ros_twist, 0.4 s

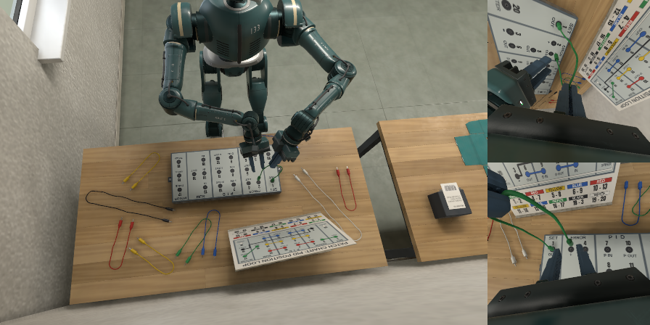R 589 34 156, 63 13 -77, 21 -98 1, 30. L 615 79 261, 36 -40 -84, 93 17 31, 3. Base. Camera 948 -109 1243, -33 8 -94, 11 99 4

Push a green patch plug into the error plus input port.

right_twist: {linear: {x: 0.071, y: 0.013, z: -0.078}, angular: {x: 0.00, y: 0.00, z: 0.00}}
right_gripper: {position: 0.030}
left_twist: {linear: {x: 0.000, y: 0.000, z: 0.000}, angular: {x: 0.00, y: 0.00, z: 0.00}}
left_gripper: {position: 0.006}
cmd_vel: {linear: {x: 0.000, y: 0.000}, angular: {z: 0.000}}
